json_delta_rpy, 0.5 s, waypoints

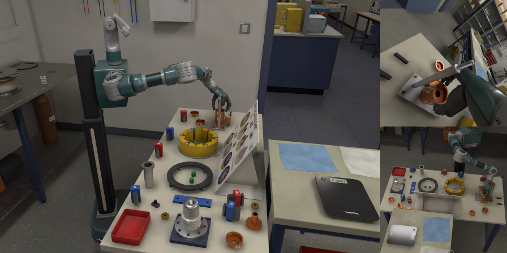R 629 18 900, -7 -17 -98, 94 -35 0, 57, tips 16 10 124, 24 81 125, 6 82 125, -10 41 56, -22 41 51. Base. Camera 220 -1532 1601, 13 88 -46, 99 -14 0

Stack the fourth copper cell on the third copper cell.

{"arm": {"position": {"x": 42.2, "y": -15.7, "z": 25.4}, "rotation": {"roll": -0.1, "pitch": 0.6, "yaw": 13.1}, "grip": 0.83, "thumb": {"thumb_x": 0.0, "thumb_y": -10.7, "thumb_z": 0.0}, "index": {"index_x": 0.0, "index_y": 13.5, "index_z": 0.0}, "middle": {"middle_x": 0.0, "middle_y": 12.5, "middle_z": 0.0}, "ring": {"ring_x": 0.1, "ring_y": -0.4, "ring_z": 7.1}, "little": {"little_x": 0.9, "little_y": -1.6, "little_z": 6.3}}, "base": {"forward": 0.0, "left": -0.1, "turn_left": 0.0}}
